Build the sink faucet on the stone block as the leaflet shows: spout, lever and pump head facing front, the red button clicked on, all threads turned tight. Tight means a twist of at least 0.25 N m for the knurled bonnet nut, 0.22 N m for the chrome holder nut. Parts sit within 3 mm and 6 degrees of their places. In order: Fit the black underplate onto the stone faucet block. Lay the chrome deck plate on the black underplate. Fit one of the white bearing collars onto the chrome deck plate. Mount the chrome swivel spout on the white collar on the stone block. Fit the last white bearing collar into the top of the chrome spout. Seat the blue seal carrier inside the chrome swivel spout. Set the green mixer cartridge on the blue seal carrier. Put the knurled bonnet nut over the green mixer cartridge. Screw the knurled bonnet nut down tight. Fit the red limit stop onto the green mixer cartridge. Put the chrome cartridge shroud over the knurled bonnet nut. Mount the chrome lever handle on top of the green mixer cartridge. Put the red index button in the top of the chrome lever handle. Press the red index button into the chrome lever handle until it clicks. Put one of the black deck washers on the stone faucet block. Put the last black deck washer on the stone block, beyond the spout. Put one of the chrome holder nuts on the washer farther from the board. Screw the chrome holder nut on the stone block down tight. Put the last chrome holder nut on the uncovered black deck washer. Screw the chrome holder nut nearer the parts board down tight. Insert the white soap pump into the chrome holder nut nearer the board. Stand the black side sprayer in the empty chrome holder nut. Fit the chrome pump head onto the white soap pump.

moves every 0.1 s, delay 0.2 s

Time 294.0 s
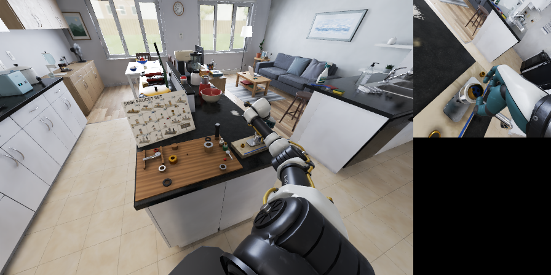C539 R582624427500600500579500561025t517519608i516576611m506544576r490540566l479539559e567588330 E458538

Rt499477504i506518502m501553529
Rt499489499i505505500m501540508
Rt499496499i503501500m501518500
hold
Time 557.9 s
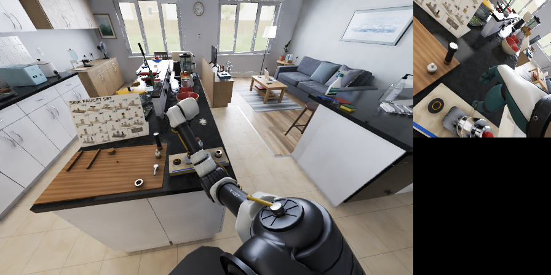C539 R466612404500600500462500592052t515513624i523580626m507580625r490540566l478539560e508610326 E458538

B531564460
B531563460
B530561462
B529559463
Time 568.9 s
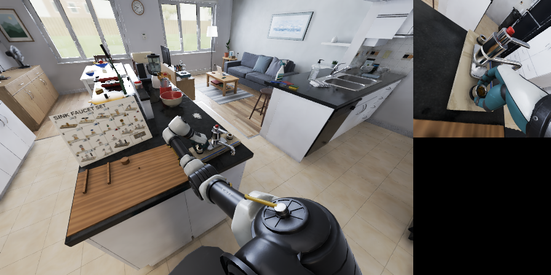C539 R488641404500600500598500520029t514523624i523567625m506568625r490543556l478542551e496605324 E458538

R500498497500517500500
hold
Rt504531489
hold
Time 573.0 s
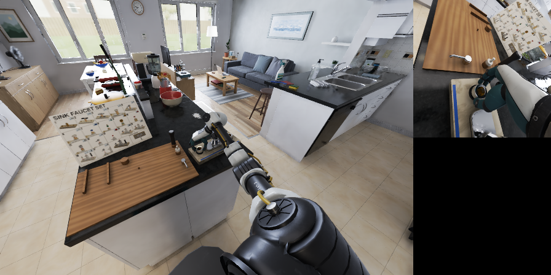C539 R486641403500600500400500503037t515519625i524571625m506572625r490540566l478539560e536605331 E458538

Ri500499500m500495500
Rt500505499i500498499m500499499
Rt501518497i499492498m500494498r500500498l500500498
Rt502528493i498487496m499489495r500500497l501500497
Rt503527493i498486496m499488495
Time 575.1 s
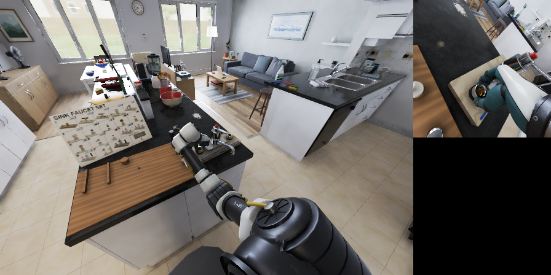C539 R488641404499600500556500583029t514522624i524566626m506566625r490542556l478542551e512620315 E458538

R499498498500551499500
R499498498499545500500
R499498498499538500500
R499498498499532500500
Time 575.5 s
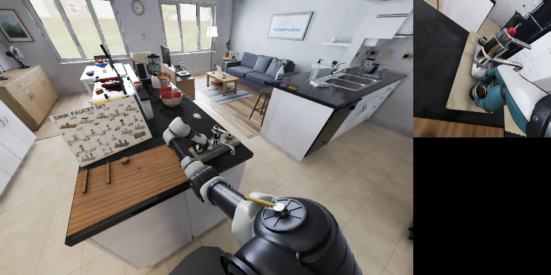C539 R488641404500600501597500524029t513522624i523566625m505566625r490543555l478542551e496607323 E458538

R499497498499520500500t507531490
R499497498500509500500
hold
hold
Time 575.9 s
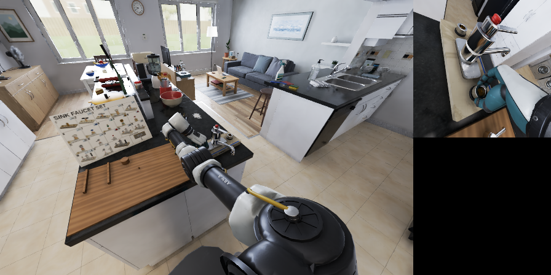C539 R488641404500600500599500486029t513522624i523566625m505566625r490543555l478542551e490590331 E458538

Rt505525493i499486496m500488495
Rt502510499i500495499m500495499
R499498499499499500500t500499500i500501500m500501500
R499498499499496501500t500497500i499503500m500503500
R499498499499486501500t500496500i499505500m500505500
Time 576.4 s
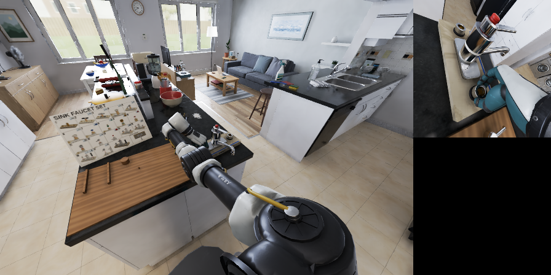C539 R488641404500600501599500486031t514521624i524567626m505566625r490543555l478542551e490590331 E458538

R499498498500475500500t501492500i500510500m500510500r500499502l500499501
R499498497500465500500t501496500m501510500r500498506l501498505
R500498498500457500500t501499500i501505500m501506500r500498504l500498504
R500498499500451500500t501502500m501501500r500498507l501498506
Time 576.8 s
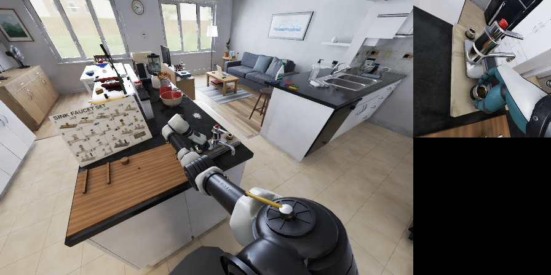C539 R488641403500600500600500510045t514515624i523575626m505575626r490543557l478541551e492598327 E458538

R500498499500448500500
R500498499500446500500r500499505l501499504
R500498499501446500500r500500502
R499498499501445500500l500500501
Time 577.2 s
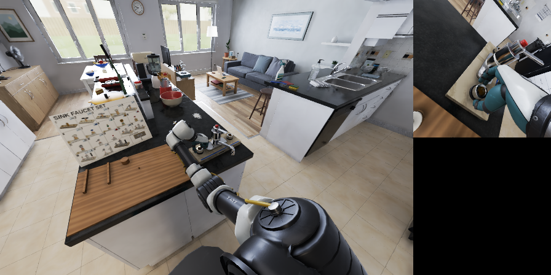C539 R488641404500600499571501571047t515516624i524578626m506578625r490540564l479539558e503615318 E458538

R499498499500446500500
R499497499500445501500
R499497499500445501500
R499498498500445501500
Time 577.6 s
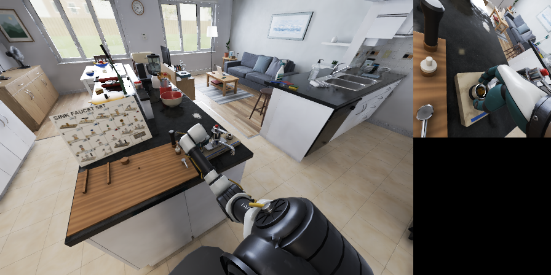C539 R487641404501600500501500600046t515516624i524578626m506578625r490540566l479539559e521622314 E458538

R498498498499446501500
R499498498499447501500
R499497499499448501500
R499497500499451501500
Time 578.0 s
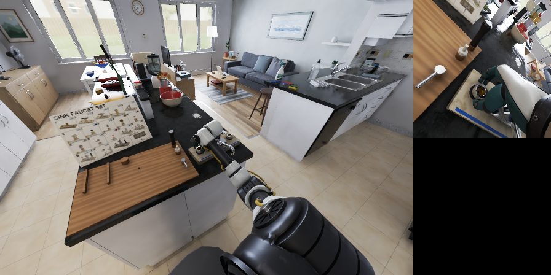C539 R486641403501600500431501573046t515516624i524578626m506578625r490540566l479539559e540617319 E458538

R499497499499456501500
R500497499499464501500
R500497498500478501500
hold
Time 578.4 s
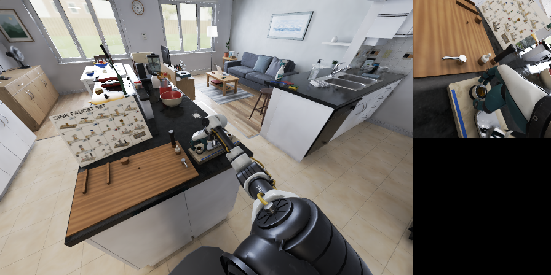C539 R486641403501600500401501515046t515516624i524578626m506578625r490540566l479539559e540608328 E458538

hold
hold
hold
hold
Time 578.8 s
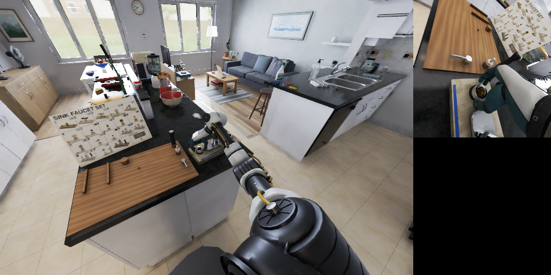C539 R486641403500600500400500503046t515516624i524578626m506578625r490540566l479539559e536605331 E458538

Rt500505500i500494500m500495500
hold
Rt500505500i500494500m500495500
Rt500504500i500493500m500495500
Rt500499500i500494500m500495500
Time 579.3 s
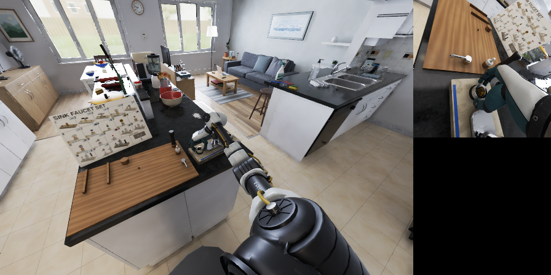C539 R486641403500600500400500503039t515519624i524573626m506574626r490540566l479539559e536605331 E458538

Ri500493500m500494500
Ri500498500m500494500
Rm500494500
Rt501509498i499493498m500497498
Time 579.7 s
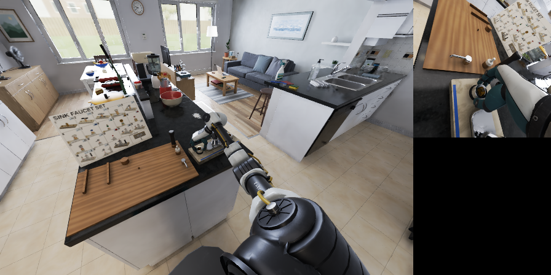C539 R486641403500600500400500503034t515519625i524568626m506568626r490540566l479539559e536605331 E458538

Rt502520496i498488497m499493497r500500498l500501498
R501498499500505500500t502525494i498485496m499490495r500500497l501500497
R501498499500518500500t502523495i498486496l501501497
R501498499500532500500i498485496r500500497l501501497
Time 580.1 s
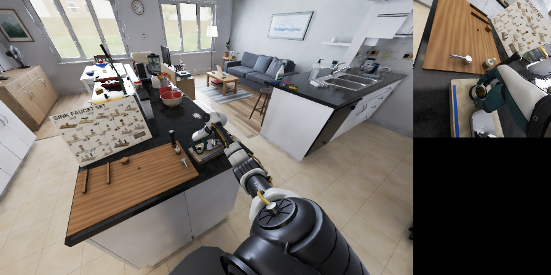C539 R486641403500600500400500504030t515521624i524566626m506566625r490540565l478539558e536605331 E458538

R501498499500543500500t503525493i497484495m500489495r500500497
R501498499500548500500t503528492i497482494m500487495l500500498
R500498499500552499500t504531490i497481493m500485494r500500497l500500498
R500498499501554499500l500500498
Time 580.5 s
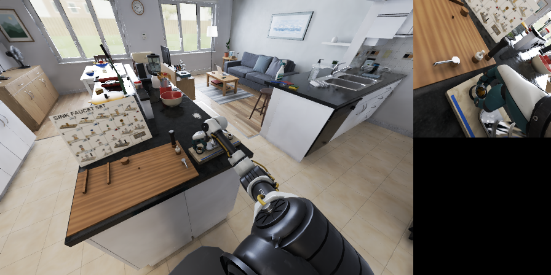C539 R487641404500600499413500549029t514522624i524566626m506566625r490540561l479540555e543610325 E458538

R500498499501555499500r500501497l500501498
R501498498501555500500l500501498
R501498498500556499500
R500498498500556499500t505531490r499501499l500501499
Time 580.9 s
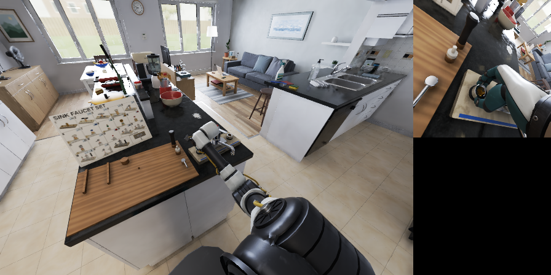C539 R487641404500600500469500595029t514522624i526565626m507566625r490541558l479541552e536620317 E458538

R500498498500556499500
R500498498500556499500
R500498498500555499500t506531490r500502499
R499498498500555499500
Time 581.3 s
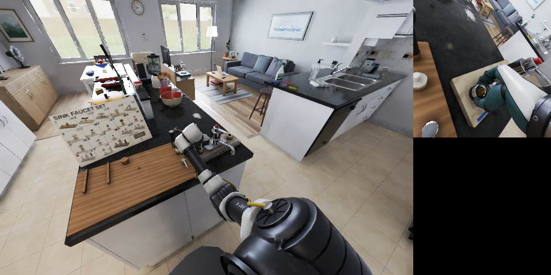C539 R488641404499600500545501589029t514521624i526565626m507566625r490542557l478542551e515621314 E458538

R499498498500553499500
R499498498499550499500
R499498498499543499500
R498498498500536500500
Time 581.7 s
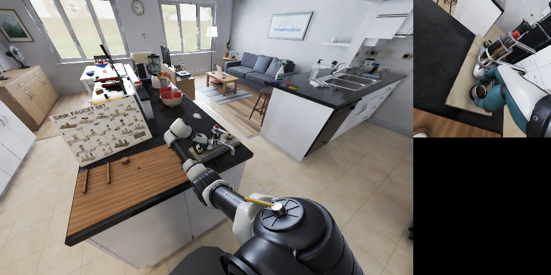C539 R488642404500600500594500535029t514521624i526565626m507566625r490543556l478542551e499610321 E458538

R499498498500529500500
R499498498500517500500
Rt508531490
hold
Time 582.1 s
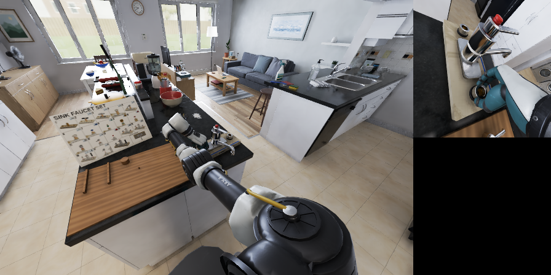C539 R488642404500600500599500488029t513522624i526565626m506566625r490543556l478542551e490592330 E458538

hold
Rt505523494i497487496m499489496
Rt501507499i499496499m500497499
R499498499500499500500t499499500i500501500m500501500
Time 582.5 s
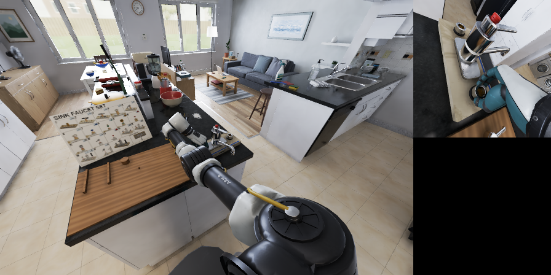C539 R488642404500600500599500486029t515522624i526565626m506566625r490543556l478542551e489589331 E458538

R499498499500496500500t500497500i500503500m501503500
R499498499500486500500t500495500i500506500m500506500
R499498498500475500500t501491499i500513499m500511499r500499502l500500503
R499498497500466500500t501496500i499510499m500511499r500498506l500499504
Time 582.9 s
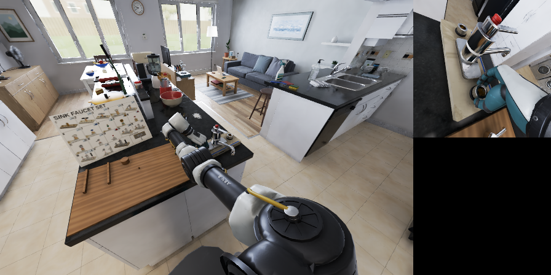C539 R488642404500600500600500490034t514519624i526568626m506569626r490543556l478542551e490590331 E458538

R500498498500457500500t501500500i498505500m500505500r500498504l501498506
R500498498500451500500r500498506l501499503
R500498499500448500500m500498500r500499505
R499498499500446500500t500501500l500500502
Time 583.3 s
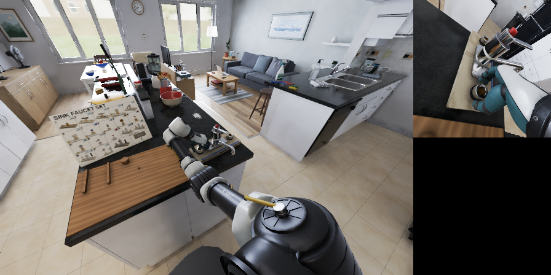C539 R488642404500600500591500541049t515515624i524578625m506579625r490541561l478540556e497607322 E458538

R500498500500446500500m500499500
R499498499500445500500r500500501
R499498499500446501500
R499498499500445501500l500499501
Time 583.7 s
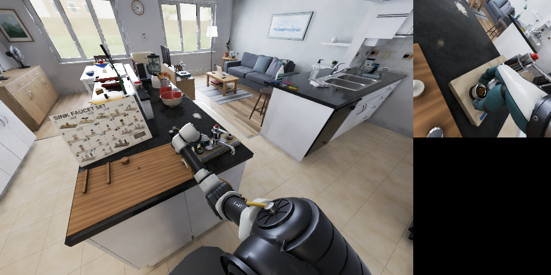C539 R488642404500600500539500592046t515516624i524578626m506578625r490540565l478540558e511620315 E458538

R499497499500445501500
R499497498500445501500
R499498498500445501500l501500501
R499498498499446501500
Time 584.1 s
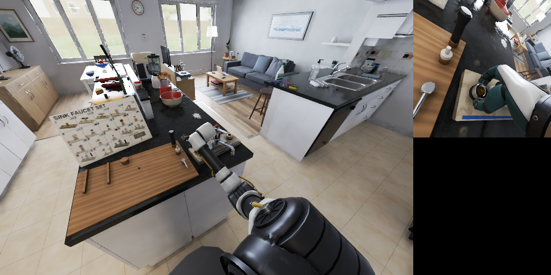C539 R487642404501600500463500593046t515516624i524578626m506577625r490540566l478539559e531621316 E458538

R499497499499448501500
R499496500499451501500
R499497499499456501500
R499497499499464501500
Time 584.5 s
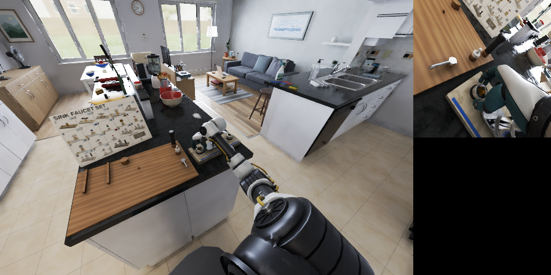C539 R486642403501600500407501536046t515516624i524578626m506577625r490540566l479539560e541610326 E458538

R500498498500479501500
R500498498
hold
hold
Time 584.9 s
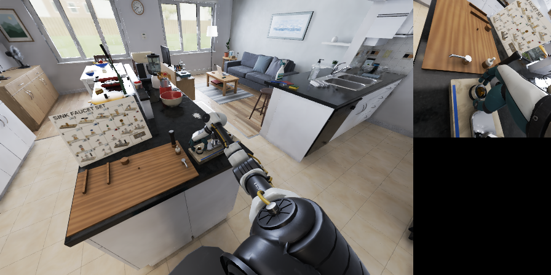C539 R486642403500600500400500503046t515516624i524578626m506577625r490540566l479539560e536605331 E458538

hold
hold
Rt500505500i500494500m500495500
hold
Ri500494500m500495500
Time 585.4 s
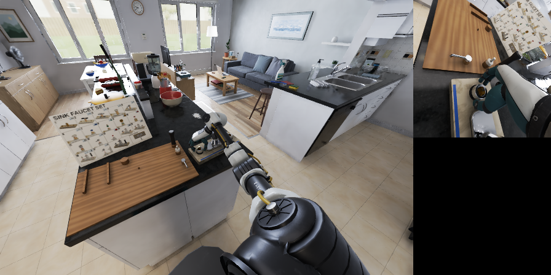C539 R486642403500600500400500503046t515516624i524578626m506577625r490540566l479539560e536605331 E458538

Rt500504500i500494500m500495500
Rt500499500i500494500m500495500
Ri500494500m500495500
Ri500499499m500495500
